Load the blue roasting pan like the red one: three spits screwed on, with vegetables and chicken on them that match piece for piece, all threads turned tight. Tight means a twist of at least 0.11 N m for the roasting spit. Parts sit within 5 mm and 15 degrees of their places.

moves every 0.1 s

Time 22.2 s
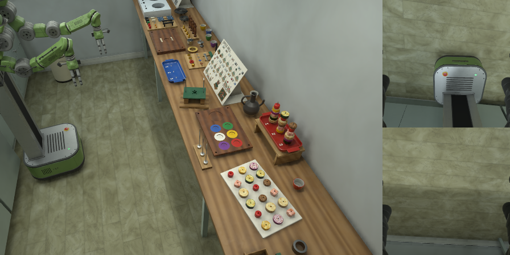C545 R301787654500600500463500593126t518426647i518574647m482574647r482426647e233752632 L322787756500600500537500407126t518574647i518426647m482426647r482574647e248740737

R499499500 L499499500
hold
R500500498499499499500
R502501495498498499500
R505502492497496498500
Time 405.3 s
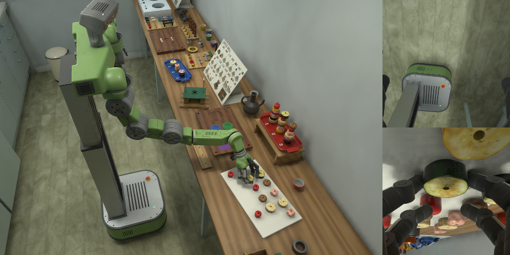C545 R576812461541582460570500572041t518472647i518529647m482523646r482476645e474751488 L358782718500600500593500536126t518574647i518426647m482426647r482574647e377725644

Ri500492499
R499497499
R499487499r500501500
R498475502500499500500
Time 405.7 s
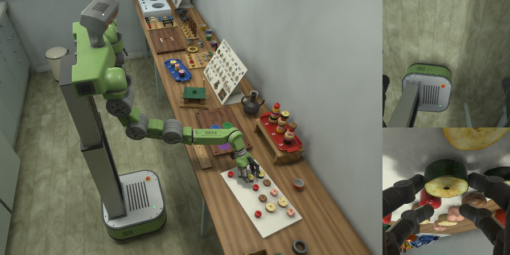C545 R576810461541582460570500572041t518472646i518529647m482522646r482478645e473750488 L359782718500600500593500536126t518574647i518426647m482426647r482574647e377725644

R490466515500496500500
R482462530500492500500
R476463541500489500500
R473466546500487501500
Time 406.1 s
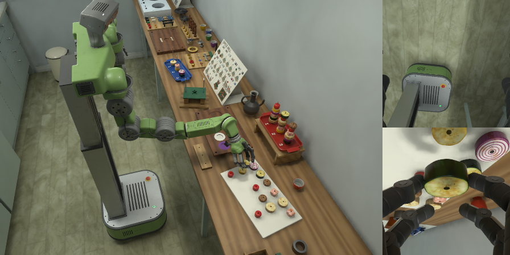C545 R568793476546582466560500580041t518472646i518529647m482522646r482478645e464749491 L358782718500600500593500536126t518574647i518426647m482426647r482574647e377725644

R472468548500487501500
R472469549500487501500
R472469549500487501500
R472469549500486500500
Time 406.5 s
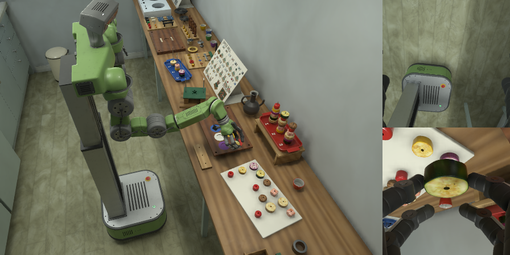C545 R557779498552582475543501590041t518472646i518529647m482522646r482478645e453749496 L359782718500600500593500536126t518574647i518426647m482426647r482574647e377725644

R472468550501486500500
R472468550501487501500
R472468550500487501500
R472469549500486501500
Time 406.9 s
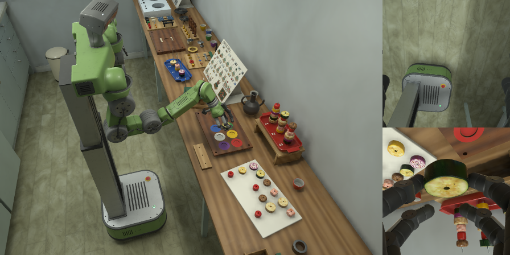C545 R545765520556582486524501597041t518472646i518529647m482522646r482478645e446745500 L359782718500600500593500536126t518574647i518426647m482426647r482574647e377725644

R473470547501486501500
R475472543501488501500
R480478534500491500500
R486485523500494500500
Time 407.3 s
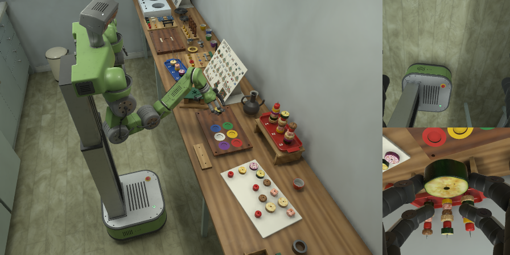C545 R537755537558582494509501600041t518472646i518529647m482522646r482478645e444742505 L359782719500600500593500536126t518574647i518426647m482426647r482574647e377725643

R493492511
R498497502501499501500
Re512523508
Re512524508
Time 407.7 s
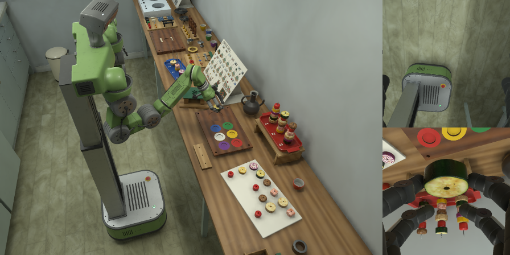C545 R535754540557582496506500600041t518472646i518529647m482522646r482478645e444741506 L359782718500600500593500536126t518574647i518426647m482426647r482574647e377725643

hold
hold
hold
B500503500
B500507500
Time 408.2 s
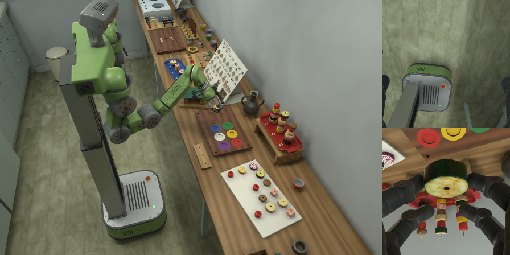C545 R535754540557582496506500600041t518472646i518529647m482522646r482478645e444741506 L358781719500600500593500536126t518574647i518426647m482426647r482574647e377725644

B500512500
B500517500
B500523500
B500528500
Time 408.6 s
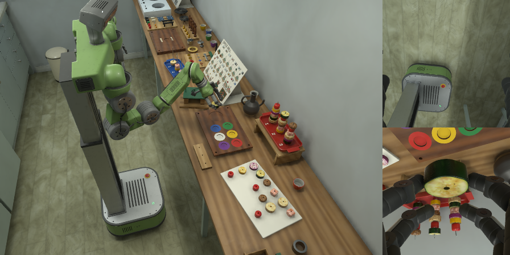C545 R533754548557582496506500600041t518472646i518529647m482522646r482478645e442741513 L356781727500600500593500536126t518574647i518426647m482426647r482574647e375725651

B500532500
B500535500
B500539500
B500544500
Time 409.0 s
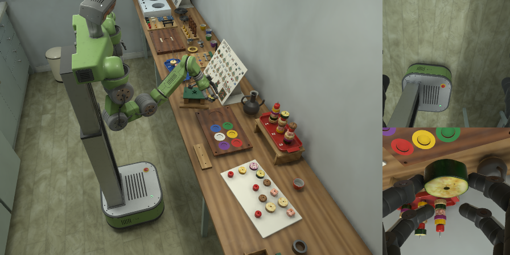C545 R529754564557582496506500600041t518472646i518529647m482522646r482478645e438741528 L352781742500600500593500536126t518574647i518426647m482426647r482574647e371725666

B500547501
B500550501
B500552500
Rt500505499i500491497 B500555500
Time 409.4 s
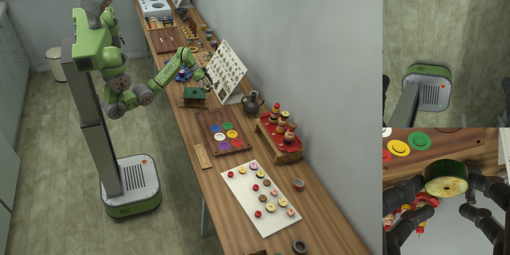C545 R524754583557582496506500600041t518472646i518529647m482522646r482478645e432741548 L347782761500600500593500536126t518574647i518426647m482426647r482574647e365725686

B500557500
B499558500
B499559500
B500560501
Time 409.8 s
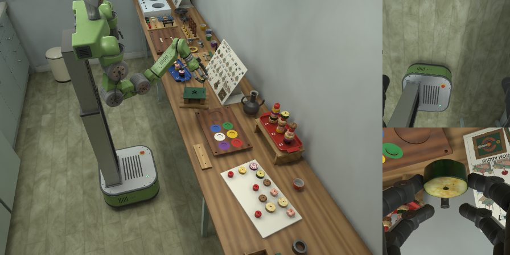C545 R516754610557582496506500600041t518472647i518528646m482522646r482478645e425741573 L338782788500600500593500536126t518574647i518426647m482426647r482574647e358725710

B500560501
B500560500
B500559500
B500558500
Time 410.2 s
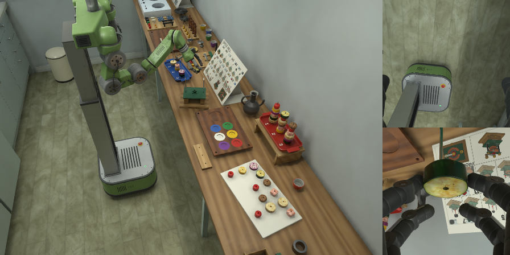C545 R509754635557582496506500600041t518472647i518528646m482522646r482478645e418741598 L331782814500600500593500536126t518574647i518426647m482426647r482574647e351725736

B500557500
B500555500
B500552501
B500549501
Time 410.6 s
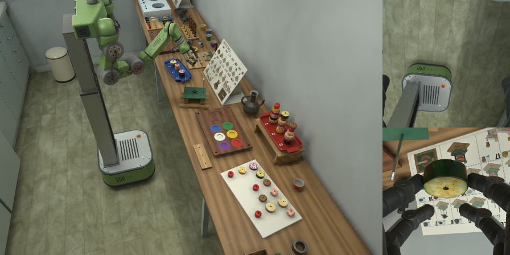C545 R502753658557582496506500600041t518472647i518528646m482522646r482478645e412741621 L324782836500600500593500536126t518574647i518426647m482426647r482574647e344725759

B500546500
B500543500
B500539500
B500535500
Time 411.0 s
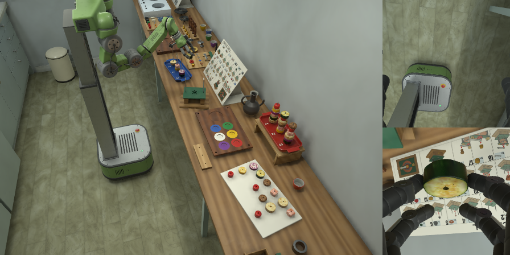C545 R497754676557582496506500600041t518472647i518528646m482522646r482478645e406741639 L320782854500600500593500536126t518574647i518426647m482426647r482574647e339725777

B500531500
B500527500
B500521500
B500517500
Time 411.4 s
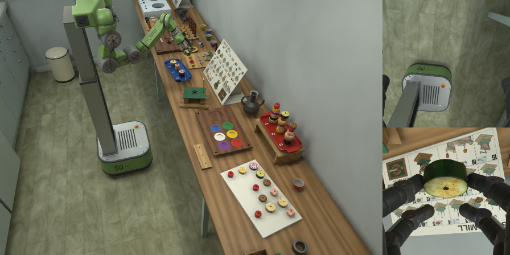C545 R494753687557582496506500600041t518472647i518528646m482522646r482478645e403741651 L317782864500600500593500536126t518574647i518426647m482426647r482574647e336725788

B500512500
B500507500
hold
hold
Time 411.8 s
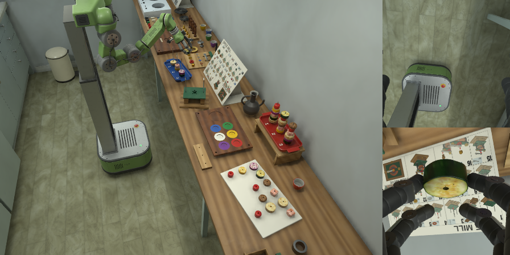C545 R494754689557582496506500600041t518472647i518528646m482522646r482478645e402741654 L316782867500600500593500536126t518574647i518426647m482426647r482574647e335725792

hold
hold
hold
R493502510500497500500e499505503 Le500499501
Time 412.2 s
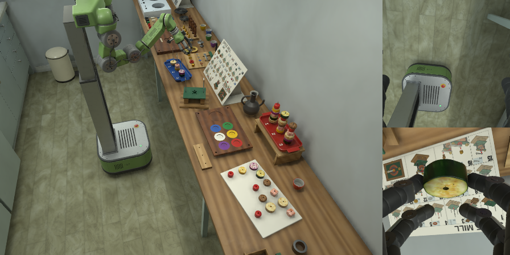C545 R494754688557582497506500600041t518472647i518528646m482522646r482478645e402741654 L316782866500600500593500536126t518574647i518426647m482426647r482574647e335725792

R487505520500493500500
R481509532500489500500
R476512541500486500500
R472514547500484500500
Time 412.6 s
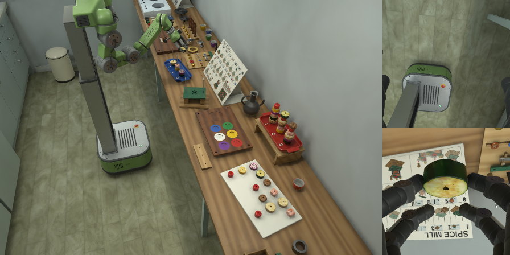C545 R486758703557582505491501600041t518472647i518528646m482522646r482478645e399744656 L316782867500600500593500536126t518574647i518426647m482426647r482574647e335725792

R471513549501484500500
R471513549501484500500
R471514549501484500500
R472514547501486500500
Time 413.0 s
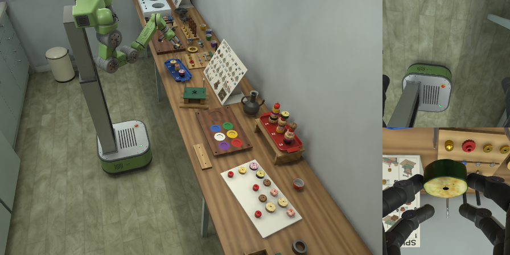C545 R474764725554582518468501595041t518472647i518528646m482522646r482478645e396747660 L316782867500600500593500536126t518574647i518426647m482426647r482574647e335725792

R474513543500490500500i500493499
R480510533500495500500
R486507522501498500500
R493503510
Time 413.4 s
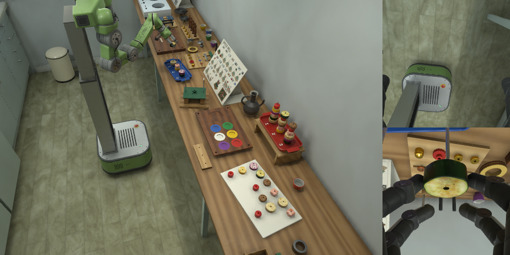C545 R466768741553582523459501591041t518472647i518529646m482522646r482478645e395747666 L316782867500600500593500536126t518574647i518426647m482426647r482574647e335725792

hold
hold
hold
hold
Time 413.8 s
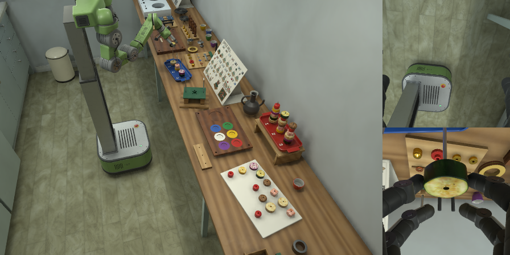C545 R465769742553582523459500591041t518472647i518529646m482522646r482478645e395747666 L316782866500600500593500536126t518574647i518426647m482426647r482574647e335725792

hold
R499504499e499496498
R499509498e498499497
R499512497e499504498 Le500499501
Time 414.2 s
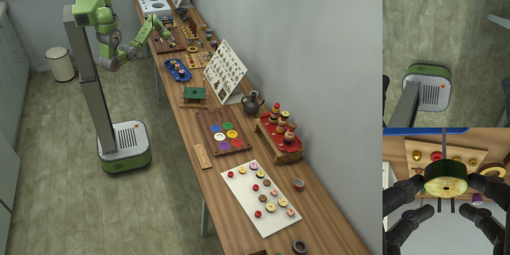C545 R465772742552582523459500591041t518472647i518529646m482522646r482478645e394747665 L316782867500600500593500536126t518574647i518426647m482426647r482574647e335724792

R500514498
R500519499
R499527499
R499535498
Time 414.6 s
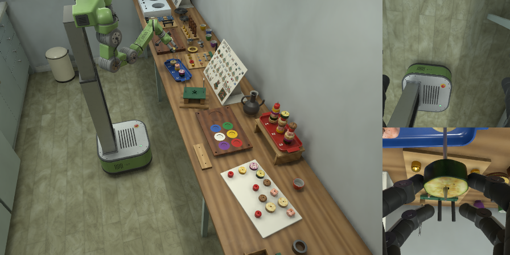C545 R465782742552582523459500591041t518472647i518529646m482522646r482478645e393751664 L316782867500600500593500536126t518574647i518426647m482426647r482574647e335724792

R499541499
R499543498
R499540498
R499531498
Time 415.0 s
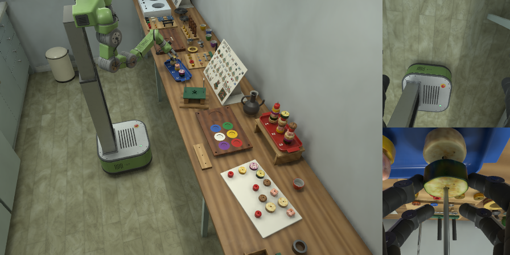C545 R465800741552582523459500591041t518472647i518529647m482522646r482478645e392757662 L316782867500600500593500536126t518574647i518426647m482426647r482574647e335724792

R499519499t500504499i500494499
R499509499t500501500i500498500
Rt500499500i500501500m500501500r500499500
Rt500499500i500501500m500502500r500498500
Rt500498500i500502500m500503500r500497500
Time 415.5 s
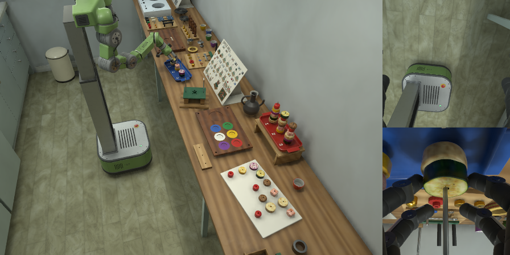C545 R465803741553582524459500591044t518470647i518530647m482523646r482477645e392759661 L316782867500600500593500536126t518574647i518426647m482426647r482574647e335724792

Rt500498500i500502500m500503500r500497500
Rt500495500i500505500m500508501r500492501
Rm500509501r500491501
Ri500503500m500508501r500492501
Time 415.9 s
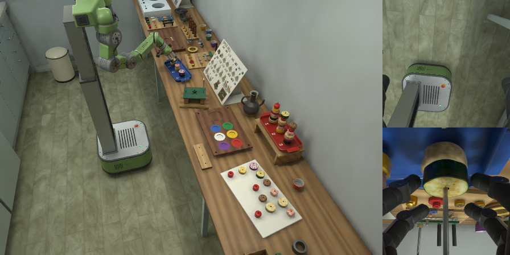C545 R465803741553582524459500591052t518466647i518534647m482530646r482470646e392759661 L316782867500600500593500536126t518574647i518426647m482426647r482574647e335724792

hold
hold
hold
R489494494m500501500
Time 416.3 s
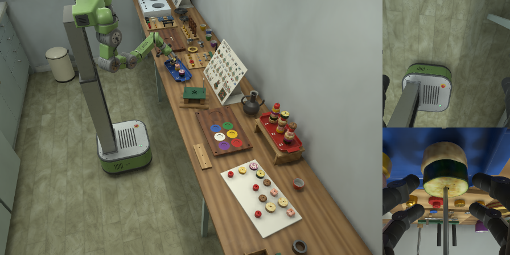C545 R465803741553582523459500591054t518465647i518535647m482534647r482466646e392759661 L316782867500600500593500536126t518574647i518426647m482426647r482574647e335724792

R477487487t500503500i500497500m500497500r500502501
R467477478500502500500t500502499m500497499r500502500
R467469470500506500500t500505499i500492499m500492499r500507499
R488460463500512500500t500503500i500496500m500497500r500503500
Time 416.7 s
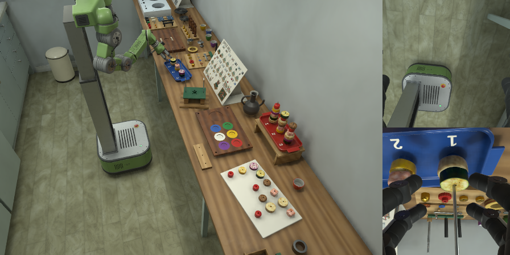C545 R452793731554582521464500593045t518469646i518530646m482529646r482470646e384757652 L316782867500600500593500536126t518574647i518426647m482426647r482574647e335724792

R513454459500517501500t500503500i500495499m500496499r500505499
R527452459500521501500t500501500i500501500m500501500r500500501
R533453459499522500500i500501500
R539458461499523500500
